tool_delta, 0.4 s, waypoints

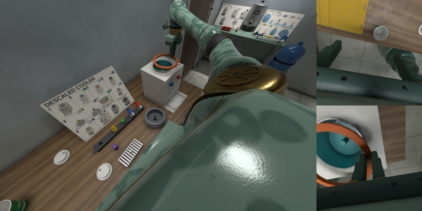R 91 352 668, -1 100 1, 62 0 78, 12. L -455 323 -248, -1 100 1, 61 0 79, 110. Base. Camera 670, 0 80 60, 100 0 0

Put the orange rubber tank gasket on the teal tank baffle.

R521495521493500499488 L500500500 B500500500
